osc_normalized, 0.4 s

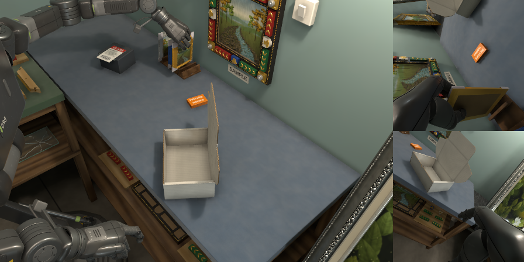R 351 -356 152, 10 4 -99, 90 42 11, 96, tips 15 -12 123, 24 106 124, 6 106 125, -10 40 66, -22 39 59. L 604 508 167, 43 39 -81, -53 84 13, 4, tips 16 -36 124, 23 -55 125, 6 -54 125, -10 -40 62, -21 -39 57. Base. Camera 494 -769 928, 9 71 -70, 99 -13 0

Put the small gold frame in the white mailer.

[-0.006, 0.000, 0.002, 0.000, 0.000, 0.000, -1.00, 0.000, 0.000, 0.000, 0.000, 0.000, 0.000, 0.000, 0.000, 0.000, 0.000, 0.000, 0.000, 0.000, 0.000, 0.000, -0.423, -0.285, 0.168, 0.000, 0.000, 0.000, 1.00, 0.000, 0.000, 0.000, -0.002, 0.008, 0.004, 0.001, 0.010, -0.002, 0.001, 0.001, -0.016, -0.003, -0.002, -0.016, 0.000, 0.000, 0.000]
